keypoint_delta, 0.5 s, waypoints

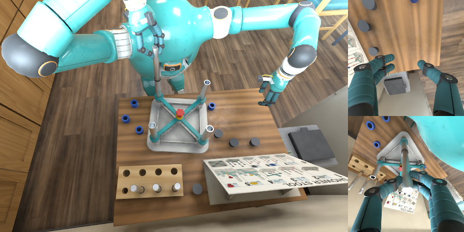R -54 410 457, 27 95 -17, 60 -3 80, 12, tips 0 -14 144, 12 14 146, -12 14 146. L 423 589 399, 1 100 1, 13 -1 99, 49, tips 0 34 145, 12 -32 146, -12 -32 146. Base. Camera 787, 3 89 45, 100 -4 0

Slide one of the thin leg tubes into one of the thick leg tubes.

R500496500497500497502500504t500497500i500503500m500503500 L500500500501500504499500496t500500500i500500500m500500500 B500500500
